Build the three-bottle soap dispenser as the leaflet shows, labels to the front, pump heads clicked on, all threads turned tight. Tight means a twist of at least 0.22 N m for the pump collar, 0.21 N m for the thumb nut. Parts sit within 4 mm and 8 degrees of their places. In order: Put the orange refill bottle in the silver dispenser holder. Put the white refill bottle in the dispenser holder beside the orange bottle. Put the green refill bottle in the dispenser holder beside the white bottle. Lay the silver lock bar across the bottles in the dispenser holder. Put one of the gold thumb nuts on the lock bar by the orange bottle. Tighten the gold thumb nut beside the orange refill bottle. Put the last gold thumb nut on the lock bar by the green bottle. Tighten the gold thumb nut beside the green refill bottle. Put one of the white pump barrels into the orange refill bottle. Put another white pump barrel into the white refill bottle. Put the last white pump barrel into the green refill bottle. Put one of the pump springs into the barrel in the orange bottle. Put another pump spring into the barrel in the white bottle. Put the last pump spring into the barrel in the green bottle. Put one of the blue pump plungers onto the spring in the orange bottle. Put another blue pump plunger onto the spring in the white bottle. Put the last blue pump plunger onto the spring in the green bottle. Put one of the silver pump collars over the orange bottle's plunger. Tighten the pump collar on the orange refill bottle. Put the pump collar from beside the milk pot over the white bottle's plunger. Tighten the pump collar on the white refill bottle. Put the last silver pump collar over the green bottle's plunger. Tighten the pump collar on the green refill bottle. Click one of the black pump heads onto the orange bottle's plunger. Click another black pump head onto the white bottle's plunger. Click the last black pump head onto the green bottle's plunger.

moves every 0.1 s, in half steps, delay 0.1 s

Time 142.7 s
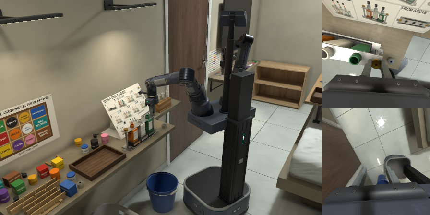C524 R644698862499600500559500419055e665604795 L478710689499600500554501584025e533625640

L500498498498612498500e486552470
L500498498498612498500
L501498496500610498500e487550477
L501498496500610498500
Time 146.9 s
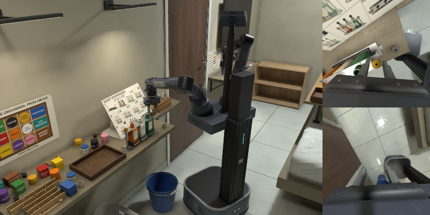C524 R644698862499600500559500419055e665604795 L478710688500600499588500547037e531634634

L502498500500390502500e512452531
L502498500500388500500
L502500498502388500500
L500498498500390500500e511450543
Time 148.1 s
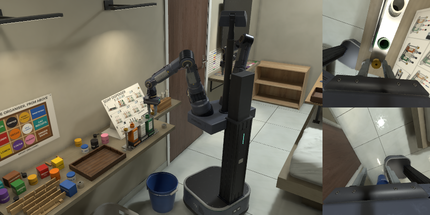C524 R644698862500600500559500419055e665604795 L478710688501600499405501530037e536604665

L500500498500432500500
L500500500500474500500
L500500498
L502500498500502500463
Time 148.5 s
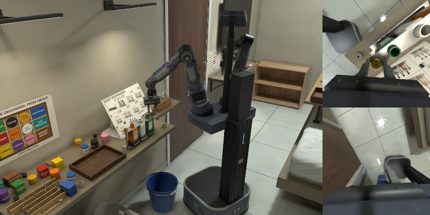C524 R644698862500600500559500419055e665604795 L478710689500600499402500481037e535600675

hold
hold
hold
hold
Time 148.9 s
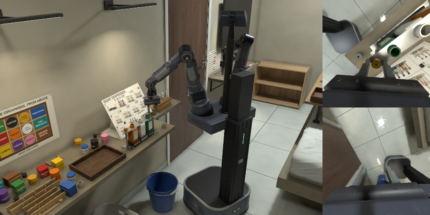C524 R644698862499600500559500419055e665604795 L478710688500600499402500481037e535600675

hold
L500498498502506500500
L500498498502542500500e504514462
L500498498500584500500
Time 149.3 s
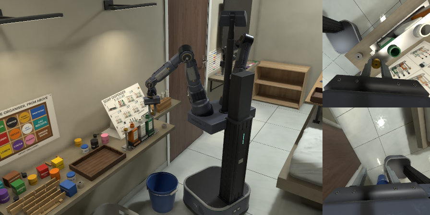C524 R644698862500600500559500419055e665604795 L478710688500600499402500483025e535600675

L500498498500608500500e501536422
L500498498500612500500
L500498498500610498500
L500498498500608498500e496546432
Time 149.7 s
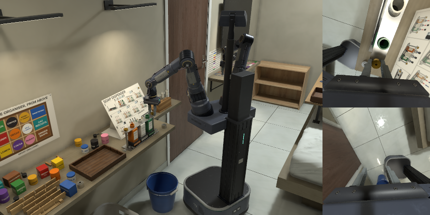C524 R644698862499600500559500419055e665604795 L478710688500600499412500548025e536606661

L500498498500610498500
L500498498500612498500
L500498498500610498500e492552445
L500498498500610498500
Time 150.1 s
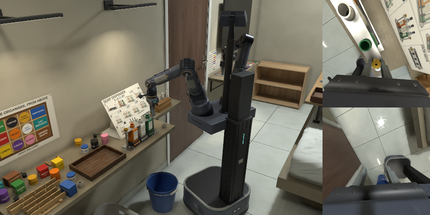C524 R644698862499600500559500419055e665604795 L478710689500600499472501596025e535615648

L500498498500608498500e489554455
L500498498500610498500
L500498498500612498500e488554463
L500498498500612498500
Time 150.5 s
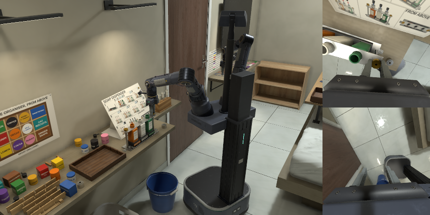C524 R644698862499600500559500419055e665604795 L478710689500600500547500588025e533626639

L500498498500612498500e486552470
L500498498500612498500
L500498498500612500500e487550477
L500498498500612498500
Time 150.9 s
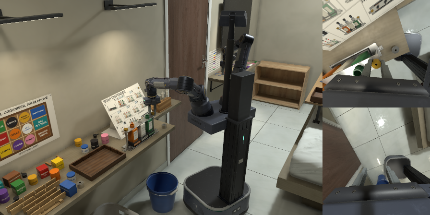C524 R644698862499600500559500419055e665604795 L478710689500600500596500529025e530637633

L500498498500608498500e487546483
L500498498500610498500
L500498498500612498500e489546485
L500498498500612500500
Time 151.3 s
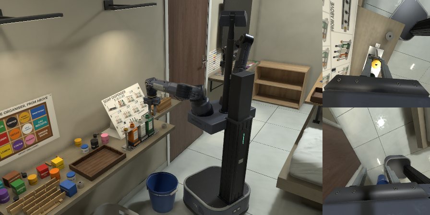C524 R644698862499600500559500419055e665604795 L478710689500600500588500453025e528646629

L500498498500610500500e487540493
L500498498500610498500
L500498498500612498500e487538495
L500498498500612500500
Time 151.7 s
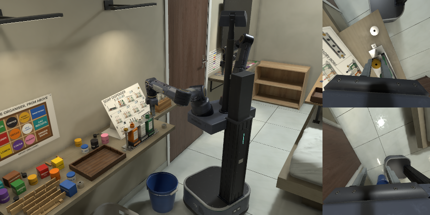C524 R644698862499600500559500419055e665604795 L478710689500600500529500404025e526655627

L500498498500612500500e488536497
L500498498500602500500
L500498498500566500500
L500498498500526500500
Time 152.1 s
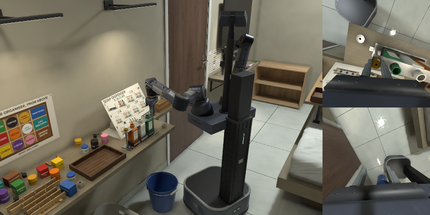C524 R644698862499600500559500419055e665604795 L478710689500600500453500412025e524662626

hold
hold
L500498498500498500512
hold
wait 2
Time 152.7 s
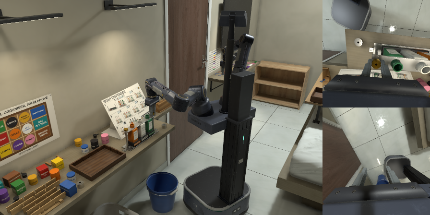C524 R644698862499600500559500419055e665604795 L478710689500600500443500418025e524662626

hold
hold
L502498500500492500500e498500502
L502498500500456500500e500494502
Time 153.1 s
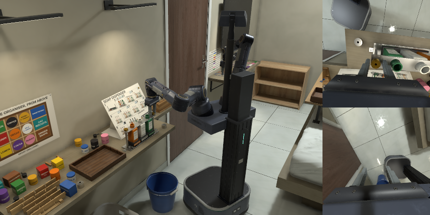C524 R644698862500600500559500419055e665604795 L478710688500600500444500417037e524662626

L502500498500418500500
L502500498500394500500
L502498498500390500500e509464506
L502498500500390500500
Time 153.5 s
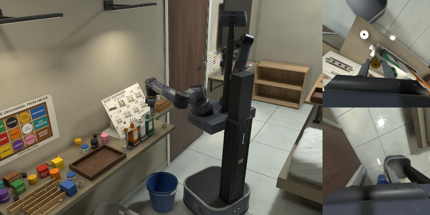C524 R644698861500600500559500419055e665604795 L478710688500600500499500400037e525658626

L500500500500390500500e509466506
L500500498500388500500
L500498498500390502500e510462510
L502498498500390502500
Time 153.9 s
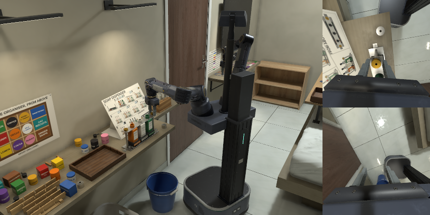C524 R644698862500600500559500419055e665604795 L478710688500600500569499428037e527651628

L502500500500388500500e510460512
L502500500500390500500
L500498500500388500500e511458517
L502498498500390500500
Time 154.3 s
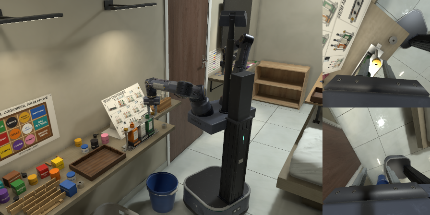C524 R644698862500600500559500419055e665604795 L478710688500600499600500498037e529642630

L500498498500388502500e512456521
L502498500500390502500
L502500500500388500500
L500500498500390500500e510452531
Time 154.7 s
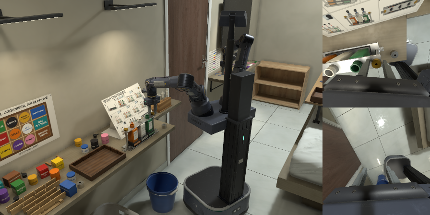C524 R644698862499600500559500419055e665604795 L478710688500600499572501569037e531632635

L500498498500388500500
L500498500502390502500e511452535
L500498500500390502500
L502500498500390500500e509452545
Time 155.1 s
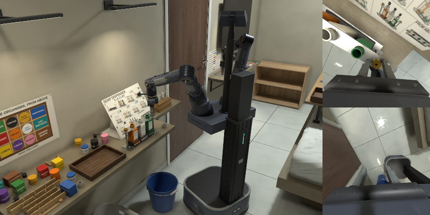C524 R644698862499600500559500419055e665604795 L478710688500600499502501600037e533622642

L502500498500390500500
L502500498500390502500e509454553
L500498500500396502500
L500498500502434500500
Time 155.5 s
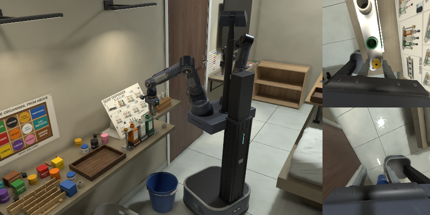C524 R644698862500600500559500419055e665604795 L478710688500600499431501572037e535611653

L500498500502472500500
hold
L500500498500500500463
hold
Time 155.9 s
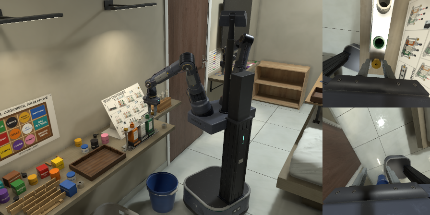C524 R644698862499600500559500419055e665604795 L478710688500600500417500556037e535608658

hold
L502498498
hold
hold
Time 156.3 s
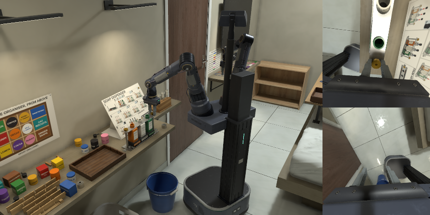C524 R644698862500600500559500419055e665604795 L478710688500600500417501556025e535608658

L502500498500508500500
L502500498500542500500
L502500498500582500500e497536450
L502500498500604500500
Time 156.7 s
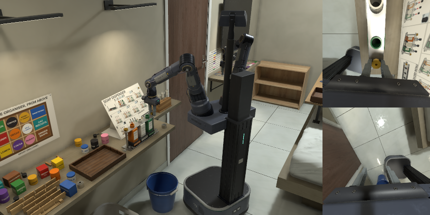C524 R644698862500600500559500419055e665604795 L478710688500600500429501571025e535609656

L502500498500610500500e492554441
L502500498500608498500
L502500498500608498500
L502500498500606498500e489552457
